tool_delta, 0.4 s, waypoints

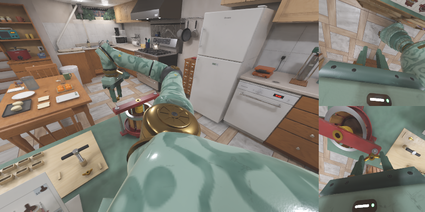R -222 306 522, -1 100 0, -21 0 -98, 44. L -347 251 -327, 1 100 0, 71 0 70, 26. Base. Head -86 35. Camera 601, 0 57 82, 100 0 0

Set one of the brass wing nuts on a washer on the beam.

R502507514499500495490 L500500500 B500500500
